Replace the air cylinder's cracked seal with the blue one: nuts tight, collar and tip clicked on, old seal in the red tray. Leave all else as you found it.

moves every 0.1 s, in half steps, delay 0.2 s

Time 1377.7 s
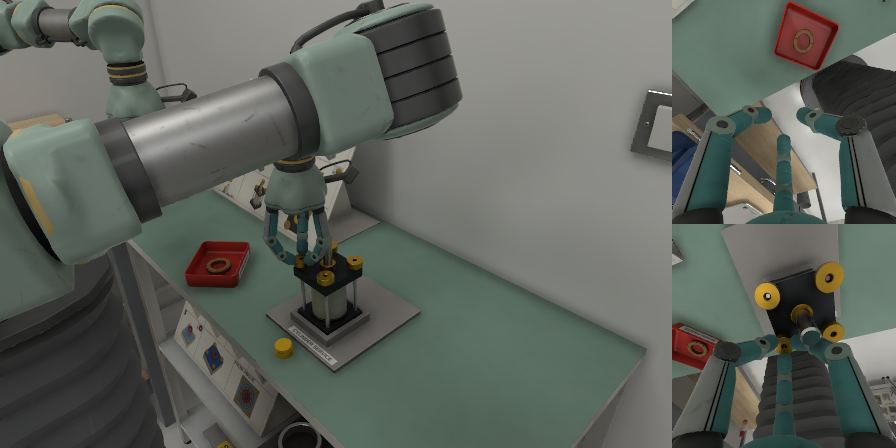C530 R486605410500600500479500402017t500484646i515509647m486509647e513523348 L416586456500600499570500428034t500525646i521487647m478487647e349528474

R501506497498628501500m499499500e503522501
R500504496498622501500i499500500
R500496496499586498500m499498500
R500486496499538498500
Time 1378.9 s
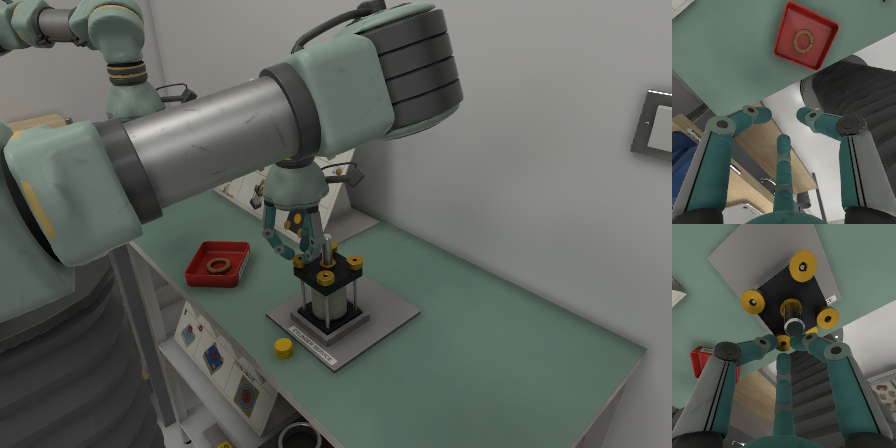C530 R486603410500600500482500402017t500483647i514508647m486508647e513522348 L417586456500600499570500428034t500525646i521487647m478487647e349528474

hold
hold
hold
R498508496
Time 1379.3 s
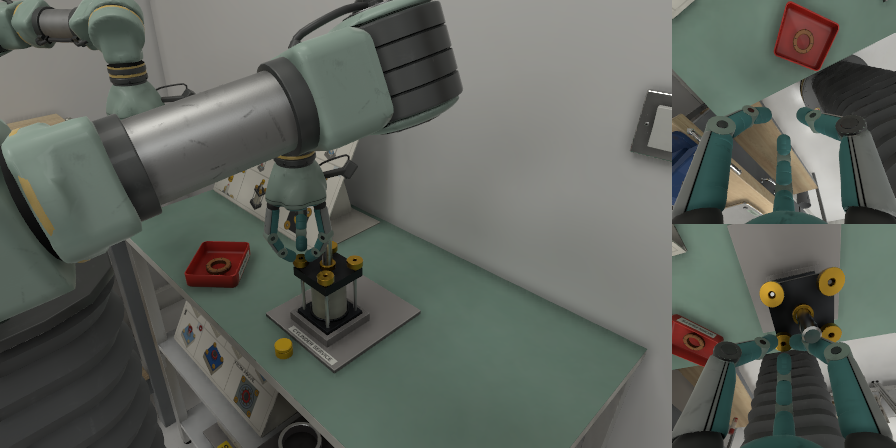C530 R487603410500600500501500400017t500483647i514508647m486508647e513521348 L417586456500600499570500428034t500525646i521487647m478487647e349528474

R498516496500508500500
R500516496500544500500
R501508497500584500500
R500506496500614500500
R500506496500624500500m500499500
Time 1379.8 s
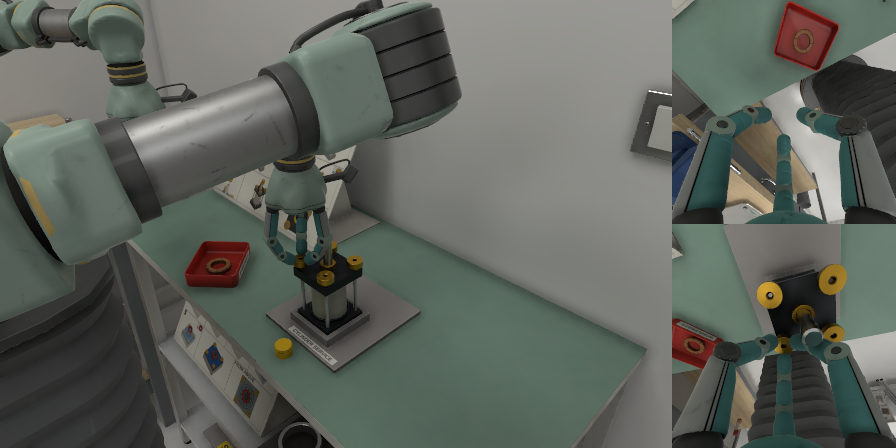C530 R486605410500600500486500401017t500484646i514508647m486509646e513523348 L416586456500600499570500428034t500525646i521487647m478487647e349528474

R500506496500628500500i500501500m499498500
R500504496499622498500
R500496496499586498500
R500488496500536500500
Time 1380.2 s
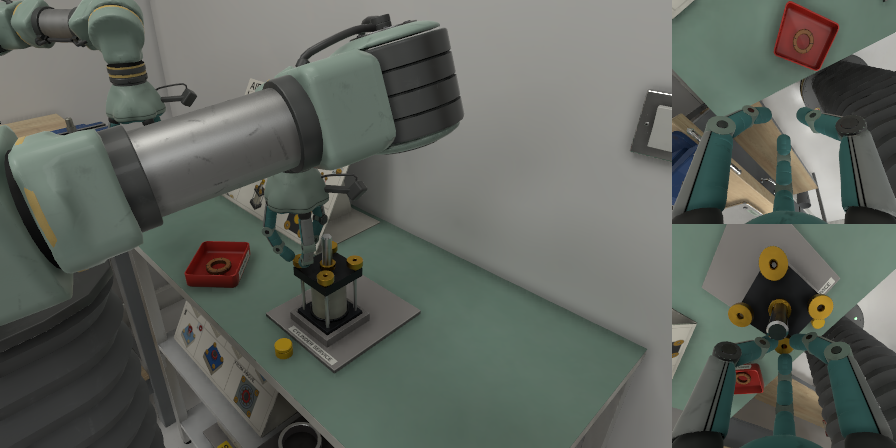C530 R486605410500600501423500437017t500484646i515508646m486509646e514527348 L417586456500600499570500428034t500525646i521487647m478487647e349528474

R501486497500470500500i499501500
R501488497500420500500m500498500
R498494496500388500500m501500500
R498496496500376500500i500499500
